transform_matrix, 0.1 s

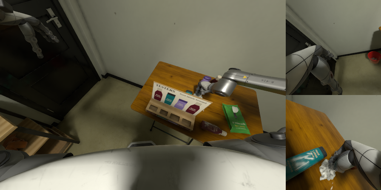R 497 -450 42, -1 -8 -100, 100 -8 -1, 0, tips 17 41 135, 25 54 136, 6 52 136, -11 51 132. L 565 385 400, 0 0 -100, -100 0 0, 104, tips 9 10 133, 25 -112 135, 6 -113 135, -11 -113 131. Base. Camera 125 -6 637, 54 -4 -84, -7 -100 0
right matrix: 0.082 0.997 -0.014 0.497 0.993 -0.083 -0.084 -0.450 -0.085 -0.007 -0.996 0.042; gripper: 0.000; thumb: 0.017 0.041 0.135; index: 0.025 0.054 0.136; middle: 0.006 0.052 0.136; ring: -0.011 0.051 0.132
left matrix: 0.000 -1.000 -0.003 0.565 -1.000 0.000 0.000 0.385 0.000 0.003 -1.000 0.400; gripper: 0.104; thumb: 0.009 0.010 0.133; index: 0.025 -0.112 0.135; middle: 0.006 -0.113 0.135; ring: -0.011 -0.113 0.131
base: 0.000 0.000 0.000

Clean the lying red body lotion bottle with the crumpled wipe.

right matrix: 0.052 0.999 -0.011 0.486 0.996 -0.053 -0.072 -0.449 -0.072 -0.008 -0.997 0.080; thumb: 0.019 0.063 0.127; index: 0.022 0.042 0.131; middle: 0.006 0.046 0.133
left matrix: -0.001 -1.000 -0.001 0.565 -1.000 0.001 0.000 0.385 0.000 0.001 -1.000 0.400
